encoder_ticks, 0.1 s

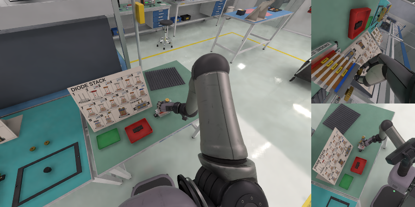R joints 120 15 -16 112 -65 73 -63, 520 -188 123, 90 4 -43, -3 100 2, 9, tips 13 24 104, 13 54 105, 5 37 61, -9 34 54. Torso joints 808. Base. Head -18 52. Camera 123 -25 674, 58 -19 -79, -31 -95 0
3417,2216,1870,3317,1305,2880,1332,9,13,24,104,13,54,105,5,37,61,-9,34,54,808,0,0,2048,1843,2640

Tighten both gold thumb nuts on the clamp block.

3417,2215,1870,3318,1305,2880,1332,0,21,70,73,24,11,71,5,37,58,-9,34,53,808,0,0,2048,1843,2638
